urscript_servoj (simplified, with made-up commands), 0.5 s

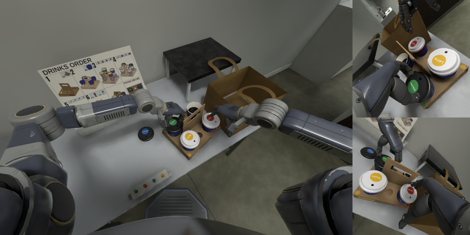R joints 74 82 -106 121 57 -46 29, 416 -199 202, 0 0 -100, 88 47 0, 96, tips 15 -12 123, 24 106 124, 7 106 125, -10 40 66, -21 39 60. L joints 35 70 -101 93 66 -44 4, 467 9 143, 0 0 -100, -51 86 0, 54, tips 15 -11 124, 23 -80 125, 6 -81 125, -10 -40 67, -22 -39 59. Torso joints 671. Base. Head 0 56. Camera 101 -1 720, 56 0 -83, 0 -100 0
right: servoj([1.2932, 1.4274, -1.8584, 2.1054, 0.9946, -0.8109, 0.5104])
right: rq_move(0)
right: set_thumb([0.015, -0.012, 0.123])
right: set_index([0.024, 0.106, 0.124])
right: set_middle([0.007, 0.106, 0.125])
right: set_ring([-0.010, 0.040, 0.066])
right: set_little([-0.021, 0.039, 0.060])
left: servoj([0.6066, 1.2182, -1.7689, 1.6297, 1.1600, -0.7598, 0.0747])
left: rq_move(111)
left: set_thumb([0.015, -0.011, 0.124])
left: set_index([0.023, -0.080, 0.125])
left: set_middle([0.006, -0.081, 0.125])
left: set_ring([-0.010, -0.040, 0.067])
left: set_little([-0.022, -0.039, 0.059])
set_torso([0.671])
set_base([0.000, 0.000, 0.0000])
set_head([-0.0004, 0.9775])

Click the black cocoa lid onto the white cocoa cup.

right: servoj([1.2972, 1.4313, -1.8546, 2.1151, 0.9944, -0.8150, 0.5146])
right: set_index([0.024, 0.105, 0.125])
left: servoj([0.7063, 1.3208, -1.7031, 1.7037, 1.3713, -0.8296, -0.0936])
left: rq_move(0)
left: set_thumb([0.015, 0.014, 0.122])
left: set_index([0.024, -0.106, 0.124])
left: set_middle([0.006, -0.108, 0.125])
left: set_little([-0.021, -0.039, 0.059])
set_base([0.000, 0.000, -0.0001])
